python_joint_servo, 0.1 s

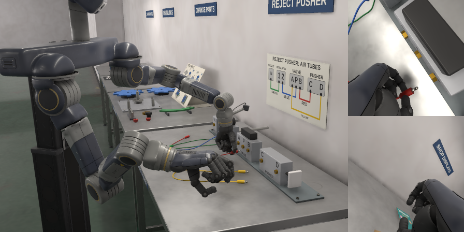R joints -7 26 36 104 33 -68 -53, 590 -281 228, 61 0 -79, 75 31 58, 14, tips 17 26 106, 17 67 107, 6 44 75, -10 40 66, -22 39 59. L joints 76 79 -107 85 74 -70 143, 458 422 46, 42 -41 -81, 47 -67 58, 0, tips 17 -38 105, 19 -58 107, 6 -45 63, -10 -42 56, -22 -42 51. Torso joints 651. Base. Camera 802 -1098 631, -36 90 -25, 93 36 -4
right.servo_j([-0.119, 0.450, 0.633, 1.819, 0.572, -1.189, -0.929])
right.gripper.move(0.014)
right.move_thumb(0.017, 0.026, 0.106)
right.move_index(0.017, 0.067, 0.107)
right.move_middle(0.006, 0.044, 0.075)
right.move_ring(-0.010, 0.040, 0.066)
right.move_little(-0.022, 0.039, 0.059)
left.servo_j([1.319, 1.372, -1.869, 1.477, 1.299, -1.227, 2.491])
left.gripper.move(0.000)
left.move_thumb(0.017, -0.038, 0.105)
left.move_index(0.019, -0.058, 0.107)
left.move_middle(0.006, -0.045, 0.063)
left.move_ring(-0.010, -0.042, 0.056)
left.move_little(-0.022, -0.042, 0.051)
torso.move(0.651)
base.move(0.000, 0.000, 0.000)

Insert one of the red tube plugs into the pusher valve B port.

right.servo_j([-0.119, 0.449, 0.633, 1.820, 0.573, -1.190, -0.929])
right.move_index(0.017, 0.068, 0.107)
right.move_little(-0.021, 0.039, 0.060)
left.servo_j([1.254, 1.367, -1.824, 1.333, 1.411, -1.301, 2.391])
left.move_thumb(0.021, -0.060, 0.089)
left.move_index(0.024, -0.034, 0.089)
left.move_middle(0.006, -0.045, 0.062)
left.move_little(-0.022, -0.041, 0.051)
